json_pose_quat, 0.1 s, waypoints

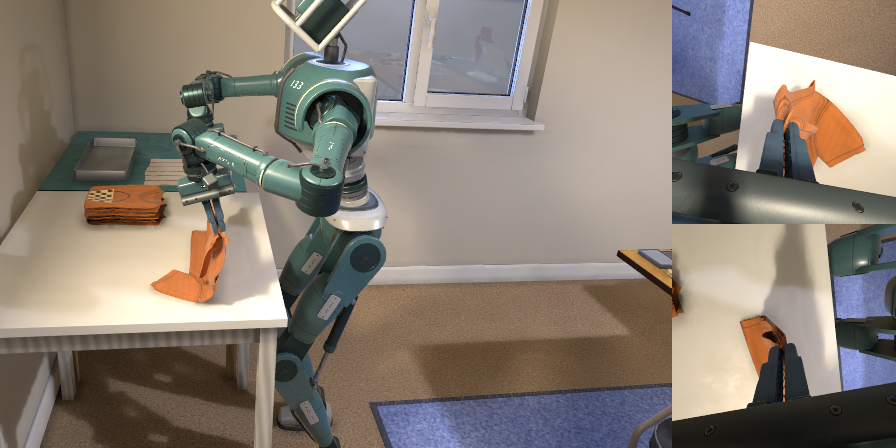R 330 -39 970, -22 -1 -98, -98 -3 22, 4. L 313 353 973, -27 -1 -96, 96 1 -27, 4. Base. Camera 320 1622 1526, -19 -90 -39, -98 17 8
{"right": {"position": [0.330, -0.039, 0.970], "rotation": [0.078, 0.712, -0.694, -0.075], "gripper": 0.004}, "left": {"position": [0.313, 0.353, 0.973], "rotation": [0.093, -0.697, -0.704, 0.101], "gripper": 0.004}, "base": [0.000, 0.000, 0.000]}

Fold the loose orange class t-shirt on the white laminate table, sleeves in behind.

{"right": {"position": [0.329, -0.039, 0.970], "rotation": [0.107, 0.709, -0.690, -0.101], "gripper": 0.005}, "left": {"position": [0.313, 0.353, 0.975], "rotation": [0.128, -0.691, -0.699, 0.135], "gripper": 0.006}}
